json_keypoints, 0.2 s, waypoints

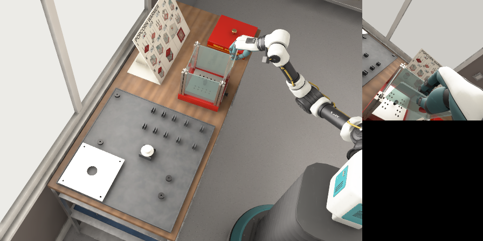R 586 -451 330, 26 -2 -96, 96 -1 26, 0, tips 13 38 124, 23 51 126, 5 52 125, -10 43 56, -22 41 51. Base. Camera 531 684 1583, 11 -51 -86, -94 -34 8
{"arm": {"points": [554.5, -448.9, 445.5, 576.4, -451.1, 327.1, 595.7, -451.2, 332.4], "thumb": [12.9, 37.7, 124.5], "index": [22.6, 50.6, 125.8], "middle": [5.0, 51.5, 125.0], "ring": [-10.0, 43.0, 55.6], "little": [-21.7, 41.4, 50.7]}, "base": [0.0, 0.0, 0.000]}

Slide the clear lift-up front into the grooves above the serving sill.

{"arm": {"points": [530.9, -450.0, 439.2, 564.8, -451.6, 323.7, 584.0, -451.7, 331.1], "thumb": [14.3, 60.7, 115.4], "index": [20.1, 38.3, 120.7], "middle": [5.0, 40.3, 118.5], "ring": [-10.1, 43.2, 55.3], "little": [-21.0, 40.6, 51.3]}, "base": [-0.1, 0.0, 0.000]}
